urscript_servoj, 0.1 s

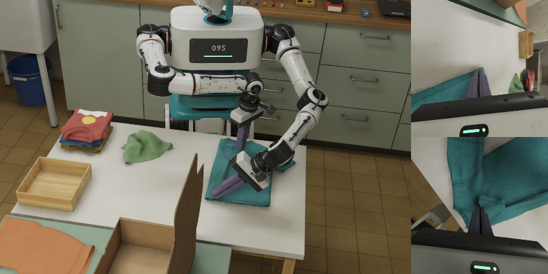R joints 91 -4 -95 95 92 -89 56, 333 76 32, -1 -8 -100, 68 -74 5, 3. L joints 70 16 -70 54 108 -71 15, 570 -32 24, -9 -70 -70, -18 -68 71, 3. Torso joints 285. Base. Camera 1839 -202 1184, -80 8 -59, 7 100 3
servoj([1.5955, -0.0637, -1.6559, 1.6517, 1.6108, -1.5612, 0.9712]) # right
rq_move(250) # right
servoj([1.2267, 0.2757, -1.2213, 0.9463, 1.8878, -1.2361, 0.2666]) # left
rq_move(250) # left
set_torso([0.285])
set_base([0.000, 0.000, 0.0000])

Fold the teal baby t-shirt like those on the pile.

servoj([1.5947, -0.0640, -1.6568, 1.6515, 1.6098, -1.5605, 0.9717]) # right
rq_move(246) # right
servoj([1.2251, 0.2840, -1.2186, 0.9500, 1.8888, -1.2400, 0.2627]) # left
rq_move(245) # left
set_base([0.000, 0.000, -0.0001])
